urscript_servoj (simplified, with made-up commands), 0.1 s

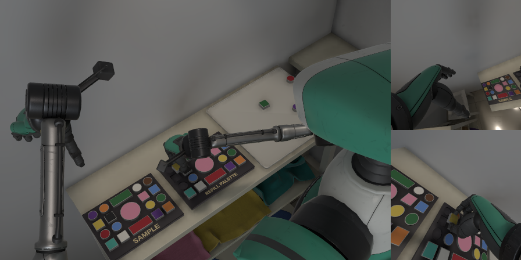R joints 39 15 -56 87 3 -80 66, 532 -31 52, 1 0 -100, 98 -21 1, 12, tips 15 29 124, 16 66 125, 7 45 63, -10 43 56, -22 42 51. L joints 94 61 -56 107 74 -96 40, 499 262 469, 0 0 -100, -100 0 0, 96, tips 15 12 123, 21 -106 124, 4 -106 125, -13 -107 122, -28 -104 102. Torso joints 303. Base. Camera -58 442 1096, 47 -44 -77, -74 -67 -7
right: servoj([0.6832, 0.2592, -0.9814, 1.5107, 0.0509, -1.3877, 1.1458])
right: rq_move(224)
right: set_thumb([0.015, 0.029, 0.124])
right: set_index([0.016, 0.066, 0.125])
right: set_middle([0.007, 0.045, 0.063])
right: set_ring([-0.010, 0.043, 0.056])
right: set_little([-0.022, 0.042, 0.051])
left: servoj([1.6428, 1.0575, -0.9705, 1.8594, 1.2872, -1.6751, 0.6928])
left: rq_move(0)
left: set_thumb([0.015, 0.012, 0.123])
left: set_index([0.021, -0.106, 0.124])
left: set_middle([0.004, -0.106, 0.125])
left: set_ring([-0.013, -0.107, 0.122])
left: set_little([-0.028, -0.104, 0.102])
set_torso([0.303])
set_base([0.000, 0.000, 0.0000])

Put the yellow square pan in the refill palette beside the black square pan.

right: servoj([0.6817, 0.2195, -0.9970, 1.4614, 0.0274, -1.3576, 1.1613])
right: rq_move(255)
right: set_thumb([0.016, 0.038, 0.121])
right: set_index([0.017, 0.058, 0.123])
right: set_ring([-0.011, 0.043, 0.056])
left: servoj([1.6431, 1.0565, -0.9706, 1.8595, 1.2872, -1.6755, 0.6938])
set_base([0.000, 0.000, 0.0001])
